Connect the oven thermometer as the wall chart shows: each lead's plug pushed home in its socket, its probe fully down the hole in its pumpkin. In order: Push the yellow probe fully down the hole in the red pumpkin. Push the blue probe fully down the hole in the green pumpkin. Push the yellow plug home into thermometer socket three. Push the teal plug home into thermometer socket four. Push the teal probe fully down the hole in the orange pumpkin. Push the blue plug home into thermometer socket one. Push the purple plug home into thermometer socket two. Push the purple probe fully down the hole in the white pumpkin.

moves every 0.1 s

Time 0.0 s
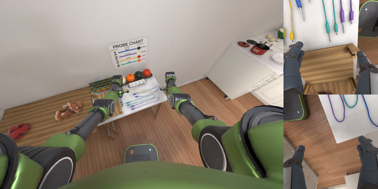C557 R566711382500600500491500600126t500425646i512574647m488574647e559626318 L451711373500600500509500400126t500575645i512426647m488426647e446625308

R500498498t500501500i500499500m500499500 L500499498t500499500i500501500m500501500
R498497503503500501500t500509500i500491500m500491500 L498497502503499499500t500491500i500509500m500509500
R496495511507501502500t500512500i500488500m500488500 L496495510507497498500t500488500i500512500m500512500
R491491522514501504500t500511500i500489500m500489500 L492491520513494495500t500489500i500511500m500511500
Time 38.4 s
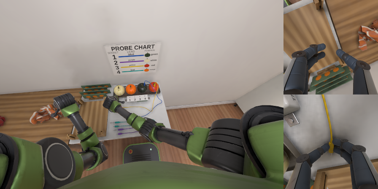C557 R443705350496600504488503401006t500489644i512512646m488512646e513640280 L369663319480598498409482537026t500522645i512479647m488479647e438655251

R505479497510496506500t500511495i500490496m500488495
R509467494515493508500t500509497i500492497m500490496
R517459491523488505500
R525456487528484499500t500511496i500490497m500488496
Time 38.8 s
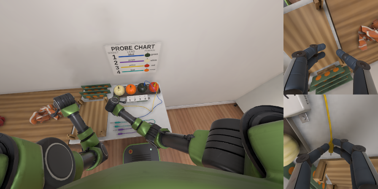C557 R446695349488597520496520402007t500488645i512512646m488512646e524648271 L369663318480598498409482537026t500522645i512479647m488479647e438655250

R532461486532480491500t500513494i500489496m500487495
R535469487533479484500t500514493i500488495m500486494
R535478489532480478500
R534484491531481474500i500488495
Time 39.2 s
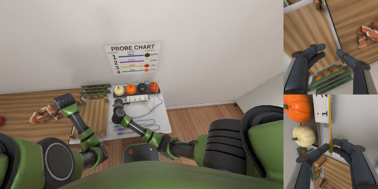C557 R458683346494584554525554419006t500489644i512512646m488512647e540654259 L369663319480598498409482537026t500522645i512479647m488479647e438655251

R533489494529482471500
R532493496528483469500
R531496498526484468500
R531499500525486467500
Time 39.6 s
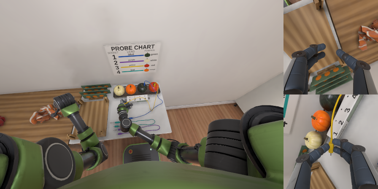C557 R468680345506563577558561446006t500489644i512512646m488512647e553656251 L369663319480598498409482537026t500522645i512479647m488479647e438655251

R530501504524487465500
R530503507523489464500t500512495m500487494
R530505512521490463500t500508497i500491496m500490496
R530507517520492462500
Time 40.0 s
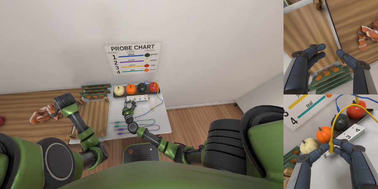C557 R480680348514530594590535475006t500489644i512512646m488512647e561655246 L369663319480598498409482537026t500522645i512479647m488479647e438655251

R532512528517495462500
R532517538514499464500
R528520545508504473500
R521521546502507484500t500510496
